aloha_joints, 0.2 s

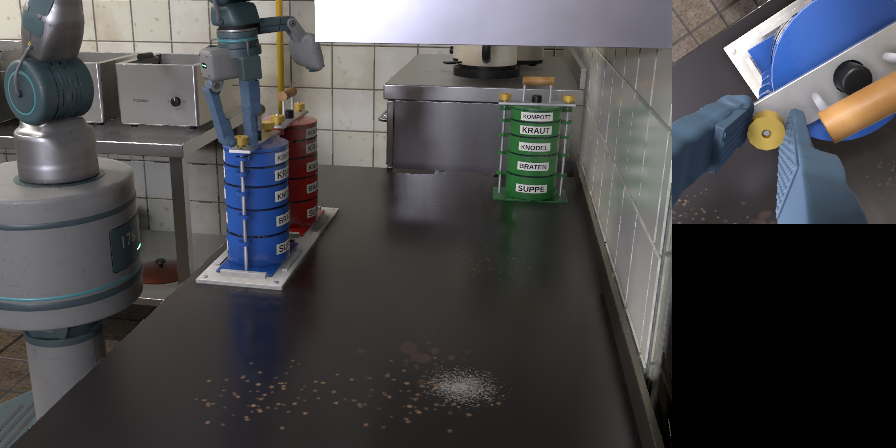R joints 27 15 108 4 55 23, 469 -210 238, 5 4 -100, 79 61 6, 24. Torso joints 19. Base. Camera 770 -1426 505, -12 94 -32, 99 13 0
[0.476, 0.264, 1.892, 0.072, 0.962, 0.396, 0.26, 0.019, 0.000, 0.000, 0.000]

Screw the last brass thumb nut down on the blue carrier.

[0.473, 0.255, 1.903, 0.048, 0.923, 0.949, 0.16, 0.019, 0.000, 0.000, 0.000]
